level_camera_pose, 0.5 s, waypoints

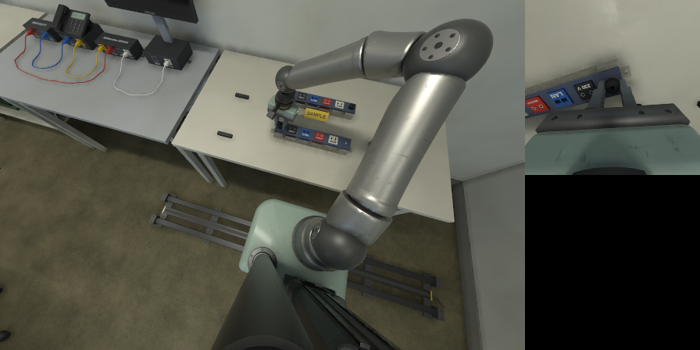R 79 630 481, 0 100 0, -87 0 49, 26. Base. Camera 688, 0 93 36, 100 0 0
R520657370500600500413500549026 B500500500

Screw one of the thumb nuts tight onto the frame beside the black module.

R520658370499600500492500600000
